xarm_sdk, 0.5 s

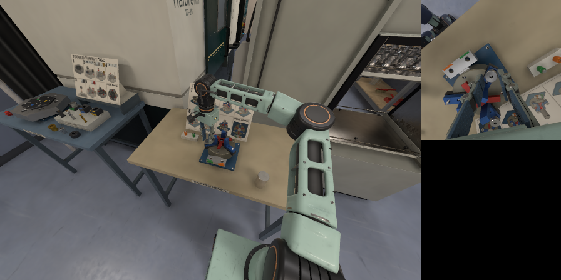R 468 322 143, 0 0 -100, 34 94 0, 32. Base. Head 17 47. Camera -3 159 660, 66 20 -73, 30 -95 0
arm.set_servo_cartesian([468.3, 322.1, 142.7, -180.0, 0.3, 160.4])
arm.set_gripper_position(197)
base.move(0.0, 0.0, 0.0)
head.move(17.3, 46.7)

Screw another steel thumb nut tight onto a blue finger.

arm.set_servo_cartesian([468.0, 322.6, 136.6, -180.0, -0.2, 227.5])
arm.set_gripper_position(193)
